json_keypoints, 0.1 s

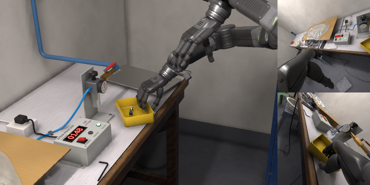R 538 -412 769, 23 -2 -97, 97 14 22, 24, tips 15 28 124, 21 66 125, 4 67 125, -12 68 122, -28 70 109. L 517 -80 1081, 0 0 -100, -100 0 0, 96, tips 15 12 123, 21 -106 124, 4 -106 125, -13 -107 122, -28 -104 102. Camera 1042 895 1522, -30 -85 -44, -94 35 -4
{"right": {"points": [510.7, -409.6, 886.3, 516.6, -414.6, 764.5, 559.4, -408.6, 774.4], "thumb": [15.2, 27.5, 123.7], "index": [21.1, 66.3, 125.3], "middle": [3.8, 67.4, 125.3], "ring": [-12.2, 68.1, 121.6], "little": [-27.8, 69.6, 109.4]}, "left": {"points": [517.6, -80.3, 1201.3, 459.3, -80.1, 1081.4, 575.3, -80.1, 1081.2], "thumb": [15.0, 12.0, 123.1], "index": [21.1, -105.6, 124.2], "middle": [4.0, -106.2, 125.3], "ring": [-12.6, -106.9, 121.5], "little": [-28.2, -104.4, 102.2]}}

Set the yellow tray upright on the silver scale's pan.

{"right": {"points": [510.7, -409.5, 886.5, 518.7, -414.1, 765.2, 557.2, -408.8, 774.1], "thumb": [15.1, 30.2, 124.8], "index": [21.1, 61.8, 125.3], "middle": [3.8, 62.4, 125.3], "ring": [-12.2, 63.1, 121.6], "little": [-27.8, 64.5, 109.4]}, "left": {"points": [517.6, -80.1, 1201.2, 459.5, -80.0, 1081.3, 575.5, -80.0, 1081.2]}}
